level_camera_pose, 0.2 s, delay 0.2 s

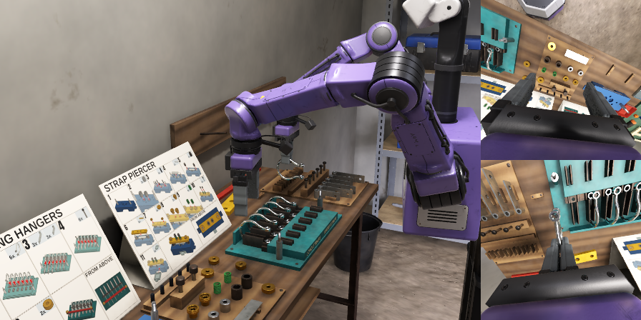R 144 587 1724, 0 100 1, -46 0 -89, 8. L 7 498 1167, 0 100 0, -26 0 -96, 94. Base. Camera 759, -1 32 95, 100 2 0
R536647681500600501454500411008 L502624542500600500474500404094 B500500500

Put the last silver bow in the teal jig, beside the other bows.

R533655668500600500454500411005
